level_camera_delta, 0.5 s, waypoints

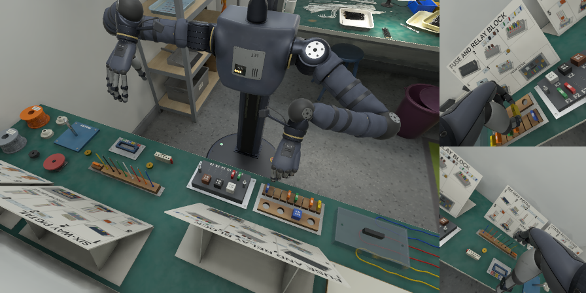R -286 470 614, 0 100 0, -37 0 -93, 96, tips 15 -12 123, 21 106 124, 4 106 125, -13 107 122, -28 104 102. L 173 660 398, 0 100 0, 38 0 93, 12, tips 15 -28 124, 15 -67 125, 7 -44 64, -10 -40 57, -21 -41 52. Base. Camera 796, -1 79 62, 100 2 0

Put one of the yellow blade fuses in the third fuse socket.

R499500500500500500500 L386501543500500500488t501484495i503515495m500499499r500499499l500499499 B500500500
